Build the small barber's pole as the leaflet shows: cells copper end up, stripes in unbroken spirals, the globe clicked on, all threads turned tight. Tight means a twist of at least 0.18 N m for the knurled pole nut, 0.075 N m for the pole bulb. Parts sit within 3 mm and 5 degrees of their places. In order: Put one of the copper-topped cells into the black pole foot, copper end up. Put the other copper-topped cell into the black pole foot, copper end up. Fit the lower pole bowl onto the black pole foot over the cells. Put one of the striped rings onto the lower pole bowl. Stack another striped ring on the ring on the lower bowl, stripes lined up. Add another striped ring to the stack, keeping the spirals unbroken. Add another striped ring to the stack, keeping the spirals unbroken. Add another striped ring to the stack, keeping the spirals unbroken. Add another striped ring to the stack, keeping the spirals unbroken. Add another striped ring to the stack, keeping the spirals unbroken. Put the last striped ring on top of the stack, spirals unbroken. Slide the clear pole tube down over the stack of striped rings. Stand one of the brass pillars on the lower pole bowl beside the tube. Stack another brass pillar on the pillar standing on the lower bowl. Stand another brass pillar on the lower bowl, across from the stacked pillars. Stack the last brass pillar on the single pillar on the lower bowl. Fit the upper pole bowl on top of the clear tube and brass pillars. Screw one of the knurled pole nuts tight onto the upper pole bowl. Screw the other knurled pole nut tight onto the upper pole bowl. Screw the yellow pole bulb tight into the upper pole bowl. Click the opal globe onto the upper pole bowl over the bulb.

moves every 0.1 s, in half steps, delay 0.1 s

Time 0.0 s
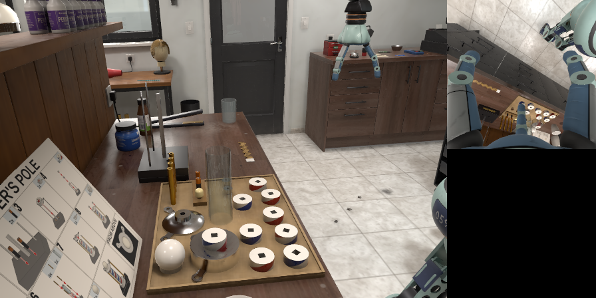C523 R601557534500600500516500401142t500418647i571541647m429541647e653481465

hold
R500494500
R498478500e502478500
R498462500500500502500e502456502
R494458500e502446504
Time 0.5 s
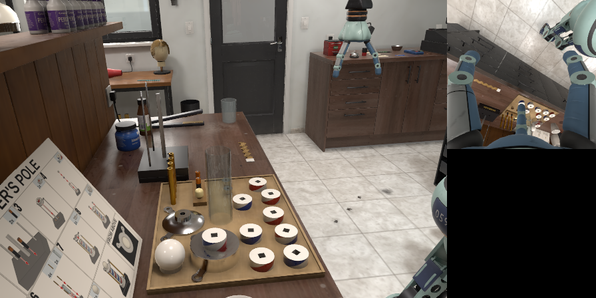C523 R602554534500600500516500401142t500418647i571541647m429541647e653480465

R496472500e502456504
R502488500500500498500e500476504
R508498500500500498500
hold
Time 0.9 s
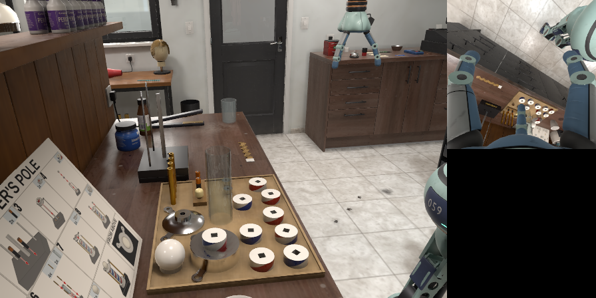C523 R600549534500600499516499401142t500418647i571541647m429541647e654470466

hold
hold
R496500500
B502499500
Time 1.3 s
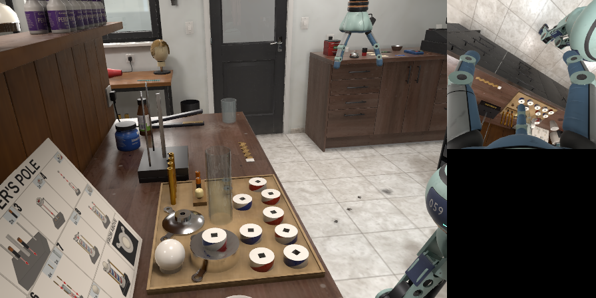C523 R601548534500600500516500401142t500418647i571541647m429541647e654471465

B506495499
B511490498
B517485498
B523481497
